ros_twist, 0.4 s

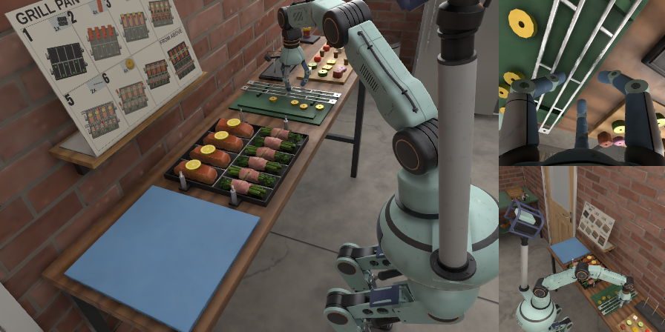R 429 -455 39, 0 0 -100, -12 -99 0, 56, tips 0 -37 147, 31 18 147, -31 18 147. Base. Camera 48 810 692, 34 -71 -62, -93 -36 -10

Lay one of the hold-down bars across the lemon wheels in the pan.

twist: {linear: {x: 0.001, y: 0.002, z: -0.025}, angular: {x: 0.00, y: 0.00, z: 0.00}}
gripper: {position: 0.052}
thumb: {thumb_x: 0.000, thumb_y: 0.010, thumb_z: 0.000}
index: {index_x: -0.012, index_y: -0.007, index_z: 0.001}
middle: {middle_x: 0.010, middle_y: -0.006, middle_z: 0.000}
cmd_vel: {linear: {x: 0.000, y: 0.000}, angular: {z: 0.000}}
